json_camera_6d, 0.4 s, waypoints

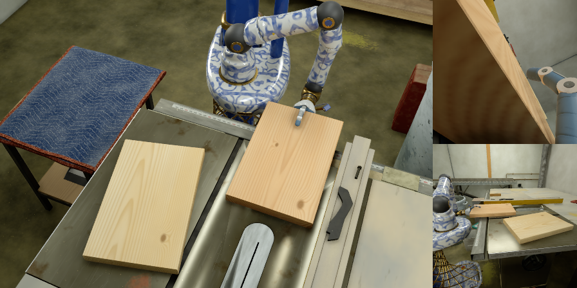R 290 -46 1597, -39 72 -58, -80 -57 -18, 77, tips 0 -52 146, 38 22 146, -39 19 146. Camera 2110, -2 -61 -79
{"arm": {"position": [0.290, -0.046, 1.597], "rotation": [0.460, -0.396, -0.795, -0.800, -0.574, -0.177], "gripper": 0.077, "thumb": [0.000, -0.052, 0.146], "index": [0.038, 0.022, 0.146], "middle": [-0.039, 0.019, 0.146]}}

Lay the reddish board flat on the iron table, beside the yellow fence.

{"arm": {"position": [0.290, -0.044, 1.599], "rotation": [0.450, -0.379, -0.808, -0.806, -0.563, -0.184], "gripper": 0.070, "thumb": [0.000, -0.045, 0.146], "index": [0.034, 0.019, 0.145], "middle": [-0.031, 0.018, 0.146]}}
